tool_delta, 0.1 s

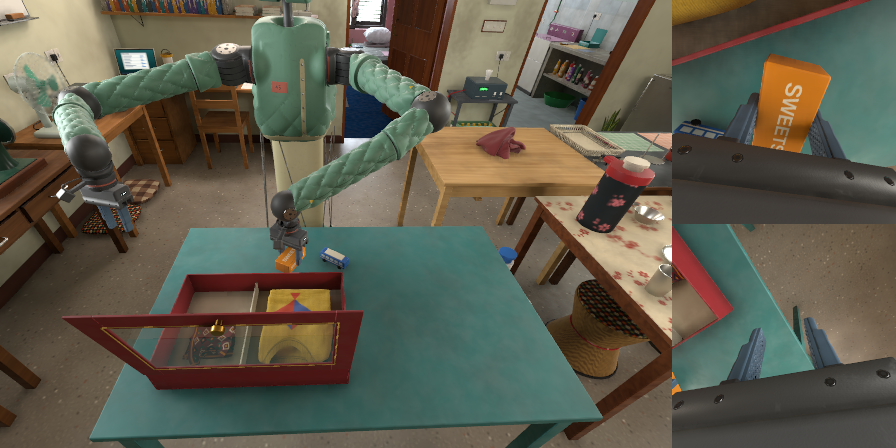R -580 570 676, 1 100 -10, -97 3 25, 45. L -125 736 727, 0 100 0, -90 0 45, 51. Base. Camera 813, 2 63 78, 100 -3 0

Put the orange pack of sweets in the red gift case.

R499500500 L504505476500500498497 B500500500
